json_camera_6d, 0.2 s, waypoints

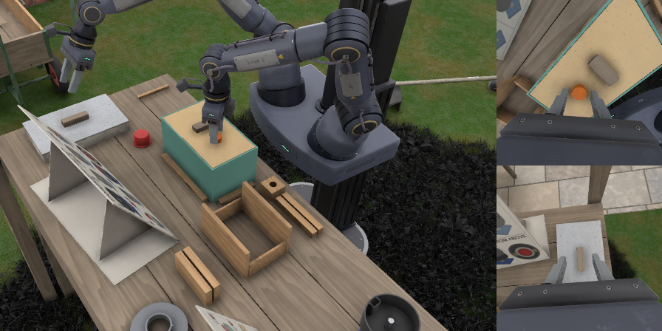R -514 -235 1436, -41 81 41, -60 -58 55, 50. L -85 -87 1345, -4 71 71, 21 -68 70, 44. Base. Camera 1049, 4 -71 -71
{"right": {"position": [-0.514, -0.235, 1.436], "rotation": [-0.688, 0.016, -0.726, -0.597, -0.581, 0.553], "gripper": 0.050}, "left": {"position": [-0.085, -0.087, 1.345], "rotation": [-0.976, -0.180, 0.121, 0.212, -0.683, 0.699], "gripper": 0.044}, "base": [0.000, 0.000, 0.000]}

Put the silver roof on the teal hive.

{"right": {"position": [-0.514, -0.214, 1.456], "rotation": [-0.687, 0.016, -0.726, -0.598, -0.581, 0.553], "gripper": 0.050}, "left": {"position": [-0.079, -0.107, 1.317], "rotation": [-0.981, -0.164, 0.106, 0.191, -0.687, 0.701], "gripper": 0.044}, "base": [0.000, 0.000, 0.000]}
